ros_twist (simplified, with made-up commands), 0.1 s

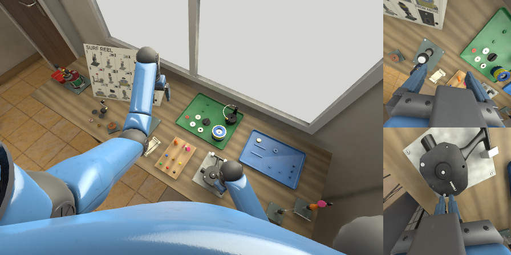R 270 -112 64, -3 -3 -100, 73 -68 0, 11. L 612 233 220, 0 0 -100, 0 -100 0, 94. Base. Camera 89 4 896, 49 6 -87, 12 -99 0

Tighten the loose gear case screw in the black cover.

right_twist: {linear: {x: -0.022, y: 0.044, z: -0.008}, angular: {x: 0.00, y: 0.00, z: 0.00}}
right_gripper: {position: 0.010}
left_twist: {linear: {x: 0.000, y: 0.000, z: 0.000}, angular: {x: 0.00, y: 0.00, z: 0.00}}
left_gripper: {position: 0.094}
cmd_vel: {linear: {x: 0.003, y: 0.001}, angular: {z: 0.02}}
